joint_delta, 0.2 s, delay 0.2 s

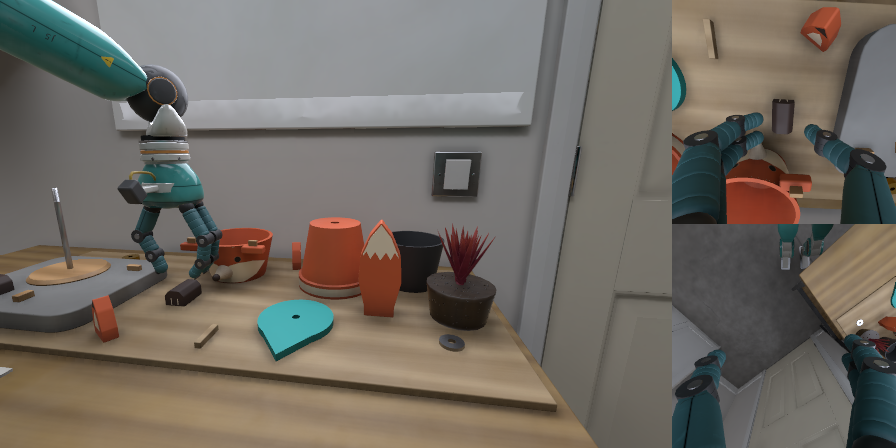R joints 127 58 -73 85 -58 111 152, 418 -135 407, 0 0 -100, 0 100 0, 126, tips 0 -75 146, 12 74 147, -12 74 147. L joints 69 114 -84 107 -75 63 133, 313 542 64, 1 -1 -100, -60 80 -1, 45, tips 0 31 145, 12 -30 146, -12 -30 147. Torso joints 479. Base. Head 46 13. Camera 173 67 226, 68 70 -22, 72 -70 0

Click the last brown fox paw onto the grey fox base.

R500500500499500500500500 L490492494503492482506501t500500500i500500500m500500500 B500500500 E499500
